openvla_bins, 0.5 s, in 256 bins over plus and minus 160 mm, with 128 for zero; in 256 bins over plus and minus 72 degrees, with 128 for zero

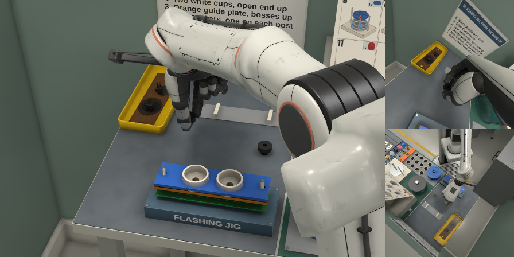R -8 -29 1278, 2 77 64, 22 -63 75, 20, tips 21 43 176, 34 84 178, 9 86 178, -14 58 83, -30 58 75. Base. Camera 892, -3 -77 -63

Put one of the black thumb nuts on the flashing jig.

101 165 60 128 128 128 10 128 128 128 128 128 128 128 128 128 128 130 126 127 129 126 128 128 128
